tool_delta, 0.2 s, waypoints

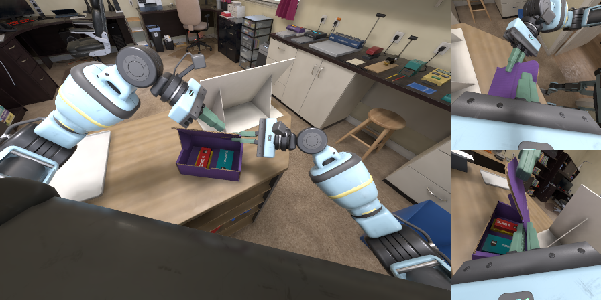R 35 347 336, -92 25 30, 8 -64 76, 7. L -15 270 302, 72 69 -7, -11 1 -99, 0. Base. Head 12 51. Camera 503, 0 78 63, 100 0 0

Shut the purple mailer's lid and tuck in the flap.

R498496501498499496501 L486518509497495503500 B500500500
